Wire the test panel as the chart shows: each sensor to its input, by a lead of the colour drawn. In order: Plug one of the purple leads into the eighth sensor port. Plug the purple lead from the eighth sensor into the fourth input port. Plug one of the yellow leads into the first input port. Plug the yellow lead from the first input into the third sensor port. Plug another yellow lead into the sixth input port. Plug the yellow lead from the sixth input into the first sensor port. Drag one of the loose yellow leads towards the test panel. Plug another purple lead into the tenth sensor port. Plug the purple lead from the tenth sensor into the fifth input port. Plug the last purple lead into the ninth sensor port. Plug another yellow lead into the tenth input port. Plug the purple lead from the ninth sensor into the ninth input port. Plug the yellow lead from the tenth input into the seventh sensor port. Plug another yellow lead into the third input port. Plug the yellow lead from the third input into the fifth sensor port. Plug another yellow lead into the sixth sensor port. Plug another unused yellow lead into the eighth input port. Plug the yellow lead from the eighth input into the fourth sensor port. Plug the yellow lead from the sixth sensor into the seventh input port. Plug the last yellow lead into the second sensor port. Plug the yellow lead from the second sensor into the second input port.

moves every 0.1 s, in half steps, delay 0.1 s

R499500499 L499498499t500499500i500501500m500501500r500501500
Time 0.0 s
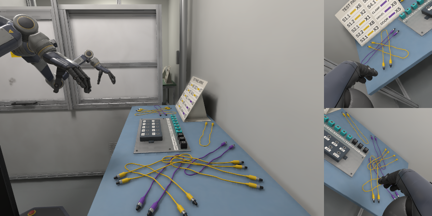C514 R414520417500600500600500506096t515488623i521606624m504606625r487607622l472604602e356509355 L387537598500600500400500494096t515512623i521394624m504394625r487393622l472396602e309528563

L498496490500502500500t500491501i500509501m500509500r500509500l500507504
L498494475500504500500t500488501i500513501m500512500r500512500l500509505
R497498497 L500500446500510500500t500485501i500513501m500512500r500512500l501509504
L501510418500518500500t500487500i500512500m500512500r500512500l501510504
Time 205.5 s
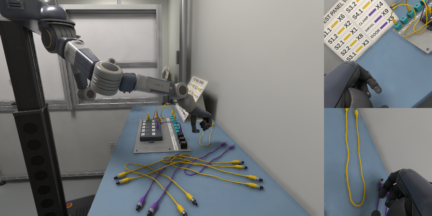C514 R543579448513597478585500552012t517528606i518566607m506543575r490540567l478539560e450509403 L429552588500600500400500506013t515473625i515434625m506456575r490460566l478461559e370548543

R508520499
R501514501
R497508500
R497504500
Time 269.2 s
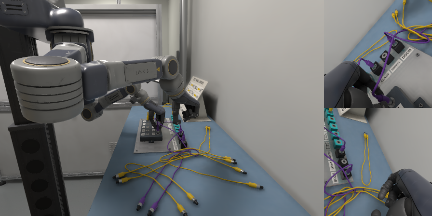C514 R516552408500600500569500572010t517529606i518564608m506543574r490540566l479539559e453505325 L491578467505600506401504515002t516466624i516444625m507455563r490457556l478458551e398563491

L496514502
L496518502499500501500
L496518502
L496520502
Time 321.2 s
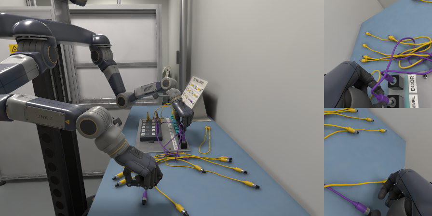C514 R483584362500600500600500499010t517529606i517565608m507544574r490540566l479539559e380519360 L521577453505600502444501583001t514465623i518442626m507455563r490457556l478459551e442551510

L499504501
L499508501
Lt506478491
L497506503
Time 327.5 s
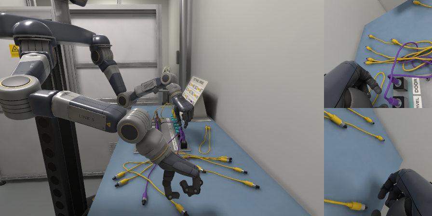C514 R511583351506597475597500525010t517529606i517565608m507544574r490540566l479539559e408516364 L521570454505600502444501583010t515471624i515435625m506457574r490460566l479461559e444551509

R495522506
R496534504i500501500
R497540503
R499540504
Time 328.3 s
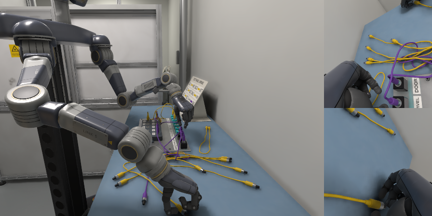C514 R511596351506597475597500525013t517527606i517566608m507544574r490540566l479539559e410523368 L521570454505600502444501583010t515471624i515435625m506457574r490460566l479461559e444551509

R499502501
R499504501
R497506503i500501500
hold
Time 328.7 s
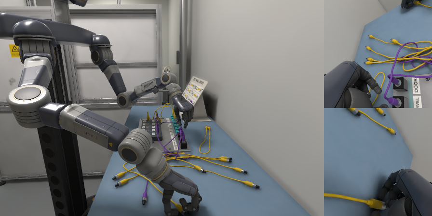C514 R511597351507597475597500525013t517527606i518565607m507544574r490540566l479539559e410524369 L521570454505600502444501583010t515471624i515435625m506457574r490460566l479461559e444551509

Ri499502501
Rt501504501i500497502
hold
Rt500504500i500496501
Rt500503500i500495501
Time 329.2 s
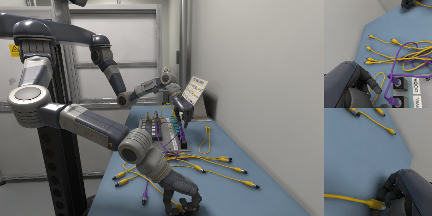C514 R511597351507597475597499525008t517530607i518564607m507544574r490540566l479539559e410524369 L521570454505600502444501583010t515471624i515435625m506457574r490460566l479461559e444551509

hold
Rt500502500i500496501
Rt500499499i500499500
Rt501502498i501497498m500500498r500500499l500501499
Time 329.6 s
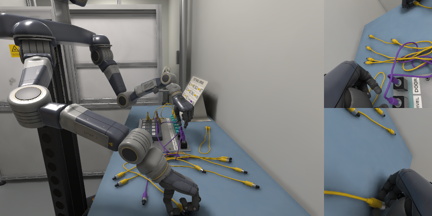C514 R511597351507597475597499525005t517532607i518560607m507544574r490540566l479539559e410524369 L521570454505600502444501583010t515471624i515435625m506457574r490460566l479461559e444551509

Rt501505497i501495497m500500497r500500497l501500497
Rt501506497i501495498m500500497l501501497
Rt500506498i501494499m500500497r500500497
Rm500500497r500500497l501500498
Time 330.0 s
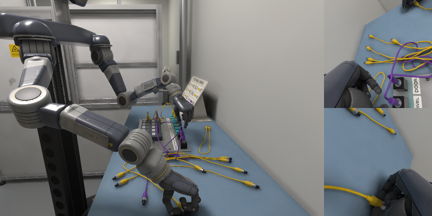C514 R511597351507597475597499525003t518534605i519559606m507544571r490540563l479540556e410524369 L521570454505600502444501583010t515471624i515435625m506457574r490460566l479461559e444551509

Rm500500497l500500498
Rt501506498i501493498m500500497r500500497l500500498
Rm500500497l500500498
R494498500m500500497r500501497l500501498e504492498
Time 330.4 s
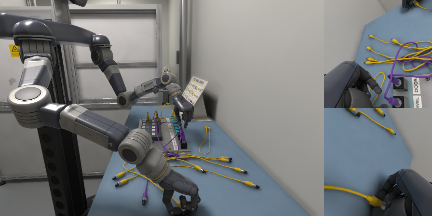C514 R511597351507597475597499525002t518534605i519559607m507544567r490540560l479540554e410524369 L521570454505600502444501583010t515471624i515435625m506457574r490460566l479461559e444551509

R494490500
R497478500i501493497m500500497l500501498
R497466503t500504499i501495498m500501498r500501499
R497460503t500502500i501497499l500501499
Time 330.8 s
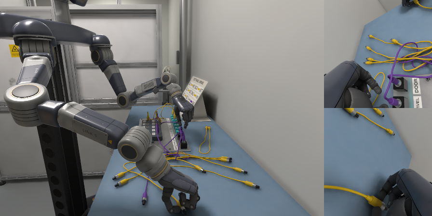C514 R511594351506597475597500525002t518534606i518558607m507544564r490541557l478541552e410522368 L521570454505600502444501583010t515471624i515435625m506457574r490460566l479461559e444550509

R497462503m500500501r499502500l500501500
R499476504r499501500l500500501
Rt500503498r500500501
R499498501
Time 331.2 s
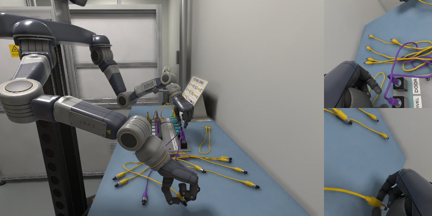C514 R511588351506597475597500525003t518533607i519559608m507544564r490542557l478541552e408519365 L521570454505600502444501583010t515471624i515435625m506457574r490460566l479461559e444550509

hold
hold
hold
hold
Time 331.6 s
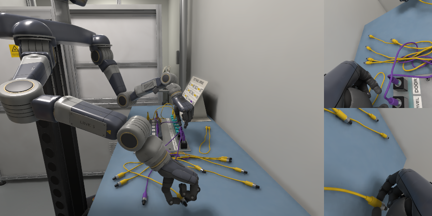C514 R511588351506597475597500525003t518534606i519559608m507544564r490542558l478541552e408519366 L521570454505600502444501583010t515471624i515435625m506457574r490460566l479461559e444550509

hold
R498484506 L494492500t500502500i500499500e499498492
R495468512501498499500t500505498i500494497 L490482499
R490454526510496495500r500501499e484484485 L480470496501504493500
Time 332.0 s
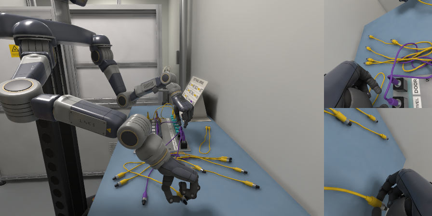C514 R511587351506597475597500525003t518534606i519559608m507544564r490542558l478541552e408518365 L520570454505600502444501583010t515471624i515435625m506457574r490460566l479461559e444550509

R485446541519496493500t500506498i501493497m500500499l500500499 L468464493503508487500
R478444558533492489500r499501498 L454460489507514480500
R475448571546488484500t501508497i502492496 L447458485508520473500
R472456574553486483500t501509496i502491495m500501499 L444460482507524468500
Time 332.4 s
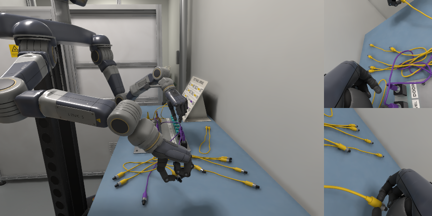C514 R508575362514599494595488529003t517534606i518558608m507544563r490543556l478541551e401517362 L513561451518598504452505587012t515473624i515434625m506457574r490460566l479461559e441552509

R473462575556484482500t501511495i502490494l501501500 L444462482505524467500
R475468577554484484500t502512494i502489493e480552525 L445466484505524467500
R475474579556484485500t502513493i502487492e485550529 L445470484504524466500
R475478582554486487500t502513493e489554536 L447470485502524464500
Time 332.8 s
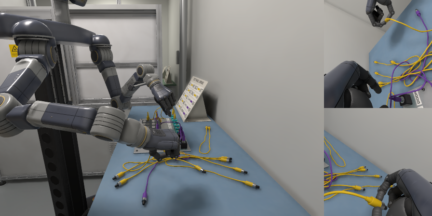C514 R503567380525590536589464530002t518535606i521557608m507545563r489543556l478542551e393529366 L502553447543590503471511595012t515473624i515434625m506457574r490460566l479461559e434556512

R474480584554486487500e493554542 L447472485501524466500
R473482588553486488500t501511495i501488493e493552544 L445474484498524466500
R474486592550486491500t501512494e494550549 L447478485496524465500
R475486598545488492500t501511495e492548552 L451480486495524466500
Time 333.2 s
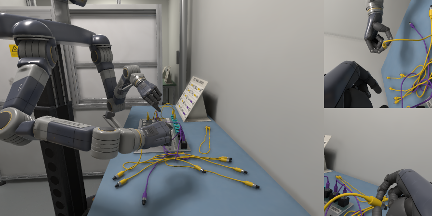C514 R497562400526566571582446520002t518535606i523557608m507545563r489543556l478542551e390540375 L491547442565576492493516598012t515473624i515434625m506457574r490460566l479461559e425560517

R472488601541490493500t502509496i496490494e486546555 L455484484494522471500
R473490594531492495500t503505498i494494496e483540549 L459490485494518476500
R477492584520494496500e483532544 L465496485494514479500
R480494571i501494497e482524535 L476504484495510485500
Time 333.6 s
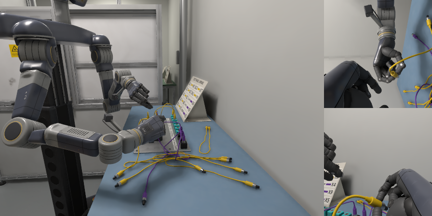C514 R492559421524543587578438510003t518534606i518558608m507545563r489543556l478542551e386551386 L482543438577560479511520597012t515473624i515434625m506457574r490460566l479461559e416563524

R484496560503498500500e483518528 L484510485498506490500
R488496543e488512519 L494512489
R492498527e492506512 L501512496
R495500514e496502504
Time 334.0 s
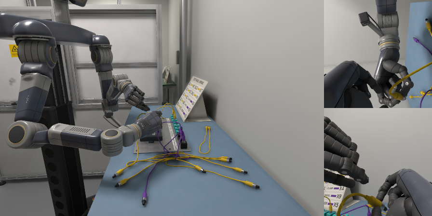C514 R489558433523540589577437509003t518534606i519558608m507545563r489543556l478542551e383555393 L480545435580555475516520597012t515473624i515434625m506457574r490460566l479461559e413564527

hold
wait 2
L499500501
hold
R499500501
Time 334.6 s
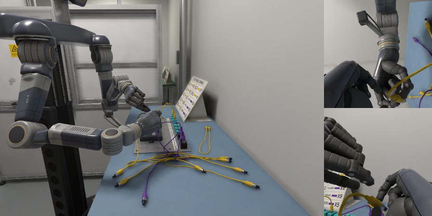C514 R489558434523540589577437509003t518534606i519558608m507545563r489543556l478542551e382555394 L480546435580555475516520597012t515473624i515434625m506457574r490460566l479461559e412564527

hold
hold
R499498501
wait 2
L503504500500502506500
L507510498502502510500
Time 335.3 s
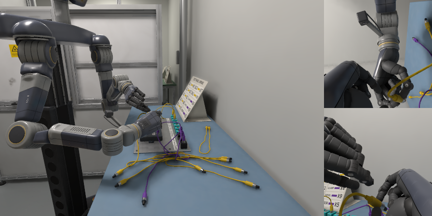C514 R489558434523540589577437509003t518534606i519558608m507545563r489543556l478542551e382555393 L480546434580555475516520597012t515473624i515434625m506457574r490460566l479461559e412564527

L511520496502500507500
L511526496
L508524497
Rt501506498i500493496 L505520497
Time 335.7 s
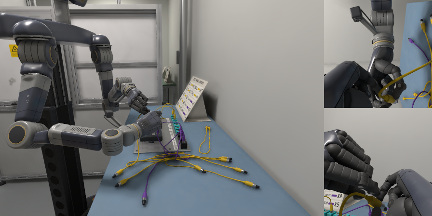C514 R489558433523540589577437509003t518534606i519558608m507545563r489543556l478542551e382555393 L483551433577559475516520597012t515473624i515434625m506457574r490460566l479461559e414563526

L504514498
L501506499
L499502501
hold
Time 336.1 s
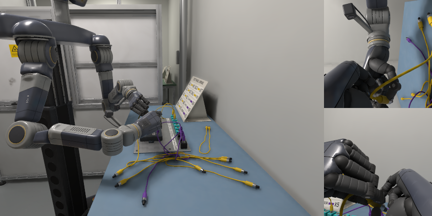C514 R489558434523540589577437509003t518533607i518557608m507545563r489543556l478542551e382555393 L484554432577559475516520597012t515473624i515434625m506457574r490460566l479461559e413564527

hold
L499498501
Lt500496500i500503500
L500500503499504504500t500495500
L502498504496506507500i500504500
Lt500496500i500504500
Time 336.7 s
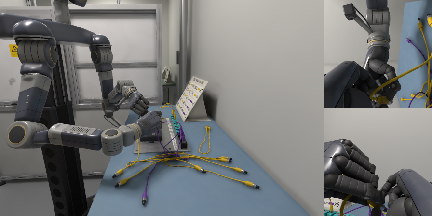C514 R489558434523540589577437509003t518533607i518557608m507545563r489543556l478542551e382555393 L484554432576560474517520596008t515470624i515436625m506457574r490460566l479461559e414564527

L500498503499502501500t500497500i500504500
Lt500496500i501504500
Lt500501500i501504500
Lt500496499i500504499
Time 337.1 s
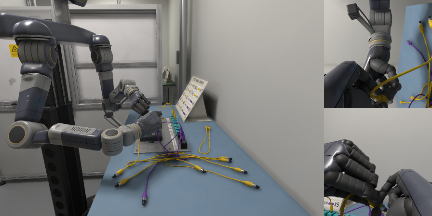C514 R489558433523540589577437509003t518533607i518557608m507545563r489543556l478542551e382555393 L484554433574561472518522596003t515467624i516440625m506457574r490460566l479461559e414563526

Lt501486495i502513495m500500497r500500497l500499498
Lt503476491i504520491l501500497
Lt503475490i504522490m500500497r500500497l501499497
Rt501505498i501495497 Lm500500497r500500497l501499498
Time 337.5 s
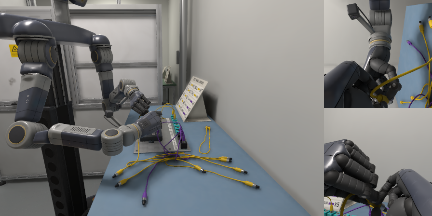C514 R489558434523540589577437509003t518533607i518557607m507545563r489543556l478542551e382555393 L484554433574561472518522596001t515465624i518442625m506456572r490460564l479461557e414563526

Rt500502499i500499500 Li500523489m500500497r500500497l500500498
Rt500500499i500501500 Lm500500497r500500497l500500498
Rt500498499i500502500 Lt505476490m500500497r500500497l500500498
Rt500497501i500503500
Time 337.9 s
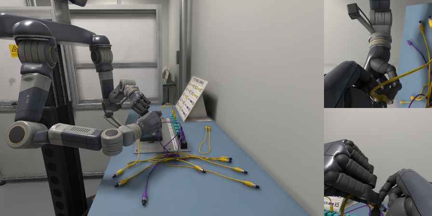C514 R489558433523540589577437509005t519532608i518558608m507545563r489543556l478542551e382555394 L484554433574561472518522596000t514465624i518442625m506456568r490460561l479460554e414563526

Rt500496501i499504500 Lm500500497r500499497l500499498
Rt499496499i499506500m500499505r500498503l500498504
Rt499499498m500498507r501497504l500499503
Rm500498507r500498507l501498505 Lt505476490m500499498r499499499l500499499
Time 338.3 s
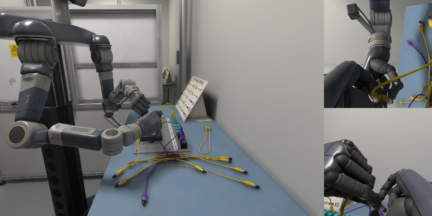C514 R489558434523540589577437509011t518528608i518563607m507545564r489542557l478541552e382555393 L484554433574561472518522596000t515464624i518442625m506456565r490459557l479459552e414563526

Rm500500506l500500503
R497500500m500500504r500499503l500500503
R499500492m500500503r500500502l500500502 Lt506476490r500499499
R503500479r500500503l501499503
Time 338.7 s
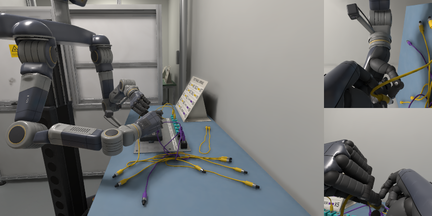C514 R489558433523540589577437509012t518528606i517565607m507543573r490540563l478540557e382555393 L484554433574561472518522596001t515464624i518442625m506455563r490458557l478458551e414563526

R508500461t500503499i500497499r500501501l501499501
R509502441499502501500t499500500i500500501r500500501l501499501 L497498503
R504506423489506504500t500503499i500498499e506476463 L496496510502496504500
R497508412475512507500t500500501i500500501e492470455 L494496522505492510500
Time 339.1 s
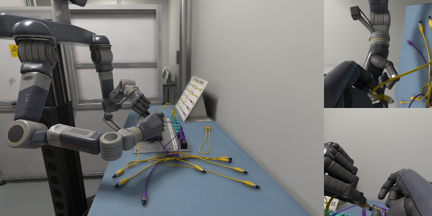C514 R490559425523541588578438509009t517529606i518564607m507543574r490540565l479539559e385553390 L484554433574561472518522596001t517465624i518442625m506455563r490458556l478458551e414563526

R493508408462518512500e476468455 L491494532507482519500
R489508413454522516500e469466454 L490496542508474531500
R487510419450522520500e466460451 L490498550510466541500
R488514423450524523500e468450448 L492504557509460548500
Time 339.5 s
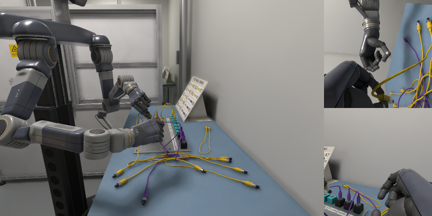C514 R490562404529564571584447513009t517530607i518564608m507543574r490540566l479539559e380546380 L482553439567573484503519598001t517465624i518442625m506455563r490458556l478458551e415563525

R490516424451524526500 L494510558505458552500
R490518427451524529500 L494518561502458552500
R489522428452524530500 L494526561499460547500
R489528431455524530500 L493534556495466541500
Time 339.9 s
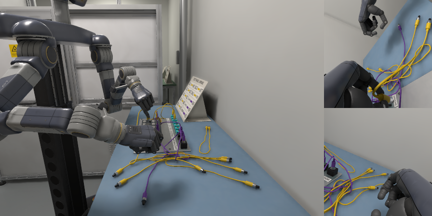C514 R487567385523590537595471513009t517529607i518564608m507543574r490540566l479539559e374534369 L480557453537593503467510594001t517465624i518442625m506455563r490458556l478458551e420562521

R492532434461522529500e522440463 L493544550494472534500
R492536440468520527500e531454474 L494552543496480526500
R493540448477514520500e526478488 L495552530498490514500
R493542462487508512500e517498499 L495546517499496504500
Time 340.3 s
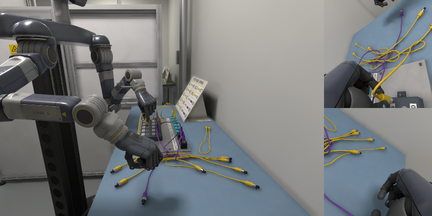C514 R485575369505600507600495502009t517529607i518564608m507543574r490540566l479539559e378521361 L477567463510599505446501584001t517465624i518442625m506455563r490458556l478458551e416563524

R494536479493504505500e509506502 L496534507
R495526493 L497522503
R496512499 L497510503
R499504501
